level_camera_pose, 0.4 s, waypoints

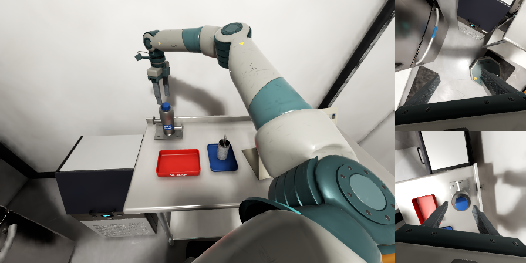R -167 412 699, 0 100 0, 29 0 96, 76. L -473 338 -68, -4 100 3, 79 2 62, 128. Base. Head -40 44. Camera 1594, 1 68 74, 100 -2 0
R458603425500600500529500596076 L382585233496600503579502562128 B500500500 E500500

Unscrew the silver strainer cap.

R459603427500600501538499593076 L382584233495600503579502562128
